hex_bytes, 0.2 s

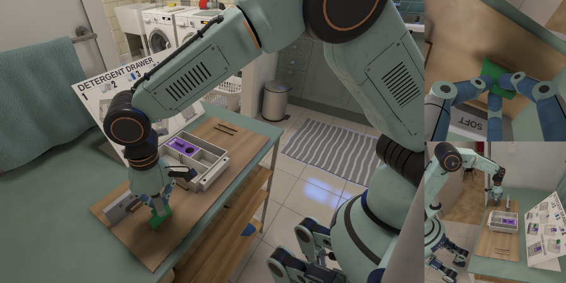R -148 449 313, 0 100 0, -61 0 -79, 9, tips 0 -12 146, 11 6 146, -12 6 146. Base. Camera 1327, -3 63 77, 100 5 0

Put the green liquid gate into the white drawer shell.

800800800800800800FFF8008117FA7F27F87F38147F67F2800800800
